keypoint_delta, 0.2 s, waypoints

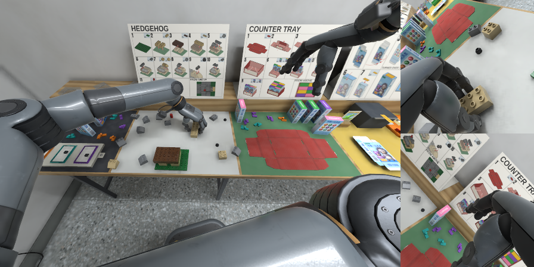R 280 192 355, 0 100 0, -25 0 97, 96, tips 17 -13 122, 29 106 123, 6 107 125, -18 107 121. L -28 477 414, 0 100 1, -99 0 10, 37, tips 17 -20 124, 26 -74 125, 6 -72 125, -13 -40 67. Head -14 51. Camera 498, 0 77 63, 100 0 0

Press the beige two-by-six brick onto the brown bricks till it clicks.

R500500500t500500500 L500500500509499499491499501t500495500i499505500m500506500r500501499
